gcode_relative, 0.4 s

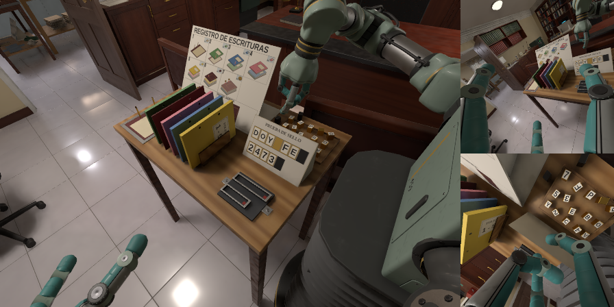R 434 -160 1025, 22 12 -97, -97 7 -21, 36, tips 0 29 103, 22 12 147, -21 12 146. L 433 390 1175, 54 -84 -7, -84 -54 -3, 142, tips 0 82 147, 71 -41 147, -71 -41 147. Camera 211 345 1411, 46 -51 -73, -80 -60 -8

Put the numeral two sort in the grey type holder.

T1 G91 G1 X3.4 Y-27.4 Z-75.3 A-2.8 B16.5 C-16.2 S36.4
T1 M100 (thumb) 0.0 -1.0 0.0
T2 G91 G1 X0.1 Y-0.3 Z0.1
